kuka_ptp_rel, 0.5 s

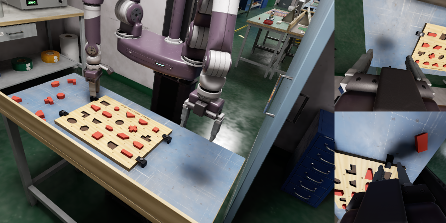R joints 13 -3 93 90 38 2 12, 242 -227 61, -1 2 -100, -89 -45 0, 38. L joints 32 26 13 111 0 30 -32, 371 380 236, 1 0 -100, 0 -100 0, 94. Torso joints 798. Base. Camera 953 564 682, -74 -38 -55, -54 83 15

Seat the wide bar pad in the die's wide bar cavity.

R: PTP_REL {A1 20.43, A2 -1.74, A3 3.40, A4 0.83, A5 -40.20, A6 -2.68, A7 14.26}
R: GRIP(41.0)
L: PTP_REL {A1 -0.06, A2 0.34, A3 0.45, A4 -0.13, A5 -0.03, A6 -0.68, A7 0.09}
SET_torso({t1 4.3})
